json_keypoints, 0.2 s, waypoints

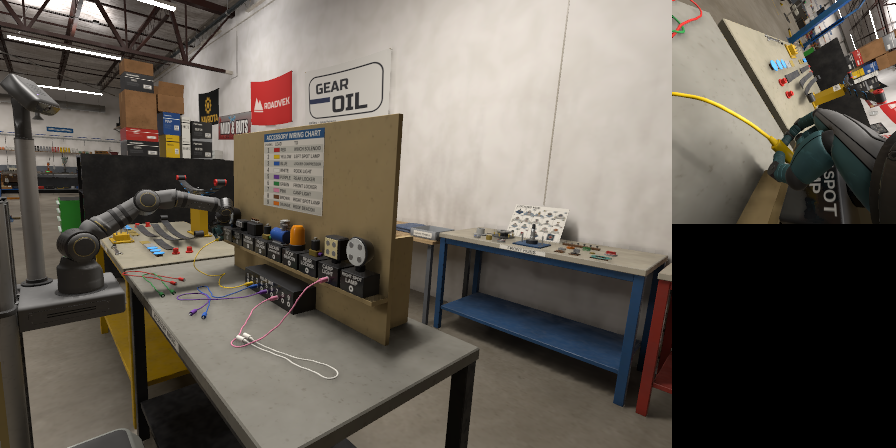R 614 149 1033, 22 10 -97, -7 99 9, 3, tips 15 28 90, 16 49 91, 5 37 53. Base. Camera -30 -1472 1383, 64 76 -15, 77 -64 4
{"arm": {"points": [588.1, 137.3, 1149.9, 614.7, 138.1, 1032.3, 613.1, 160.8, 1034.3], "thumb": [15.2, 27.7, 89.9], "index": [16.1, 48.8, 91.4], "middle": [5.5, 37.5, 52.8]}, "base": [0.0, 0.0, 0.000]}

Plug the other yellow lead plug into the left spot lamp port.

{"arm": {"points": [589.7, 136.5, 1150.1, 616.8, 139.2, 1032.8, 615.4, 159.1, 1034.6], "thumb": [16.4, 41.7, 82.9], "index": [18.3, 33.9, 80.6], "middle": [5.5, 37.5, 52.7]}, "base": [0.0, 0.1, 0.000]}
